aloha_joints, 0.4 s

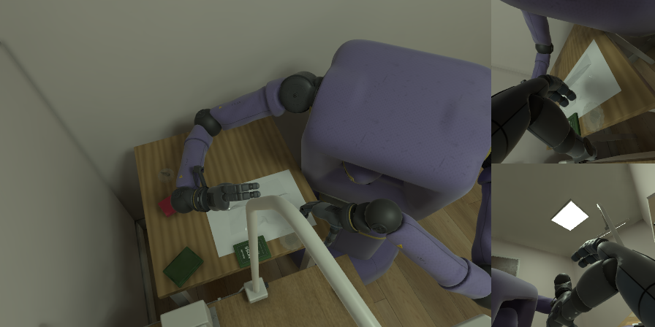R joints 45 60 -32 98 0 79 131, 444 -259 200, -58 81 -4, 48 38 79, 83, tips 17 -11 104, 26 92 107, 7 92 107. L joints 80 12 -65 117 68 -72 -29, 426 -88 93, 36 -22 -91, 43 90 -4, 73, tips 17 4 105, 26 -84 106, 7 -84 106. Torso joints 158. Camera 797 -69 849, -52 -29 -81, -44 90 -4
[1.398, 0.207, -1.129, 2.036, 1.195, -1.261, -0.506, 0.88, 0.017, 0.004, 0.105, 0.026, -0.084, 0.106, 0.007, -0.084, 0.106, 0.779, 1.046, -0.563, 1.704, 0.006, 1.371, 2.285, 1.00, 0.017, -0.011, 0.104, 0.026, 0.092, 0.107, 0.007, 0.092, 0.107, 0.158]

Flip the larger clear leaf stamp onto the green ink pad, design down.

[1.419, 0.300, -1.061, 2.161, 1.275, -1.310, -0.466, 0.89, 0.017, 0.004, 0.105, 0.026, -0.086, 0.106, 0.007, -0.084, 0.106, 0.994, 1.017, -0.709, 1.698, -0.341, 1.368, 2.378, 1.00, 0.017, -0.012, 0.105, 0.026, 0.092, 0.107, 0.007, 0.092, 0.107, 0.158]
